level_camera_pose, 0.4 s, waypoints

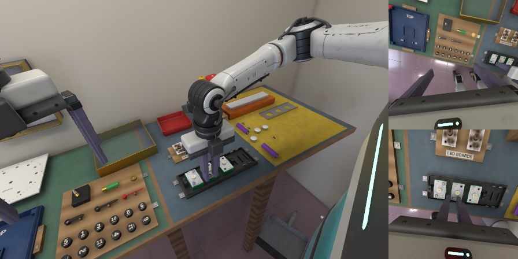R 11 437 332, 0 100 0, 90 0 45, 20. L -243 231 177, 0 100 0, 67 0 75, 128. Base. Camera 474, -5 62 78, 100 9 0
R503609333500600500590500545020 L439558294500600500567500575128 B500500500

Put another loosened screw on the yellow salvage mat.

R503609333500600500590500544000
